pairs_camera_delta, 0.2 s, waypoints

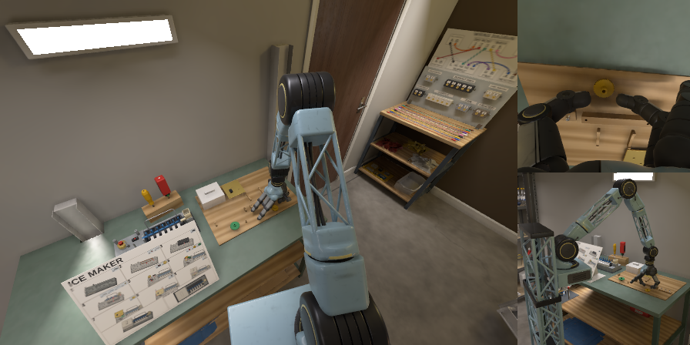R 90 180 1102, 0 72 69, -83 38 -40, 39, tips 0 -33 158, 30 125 157, 0 30 160, -30 125 157. Base. Camera 928, 0 -73 -69

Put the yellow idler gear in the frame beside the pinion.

position x=+0 y=+5 z=+3 grip=+1 thumb thumb_x=+0 thumb_y=+0 thumb_z=+0 index index_x=+0 index_y=+0 index_z=+0 middle middle_x=+0 middle_y=+0 middle_z=+0 ring ring_x=+0 ring_y=+0 ring_z=+0 | base forward=+0 left=+0 turn_left=+0.0
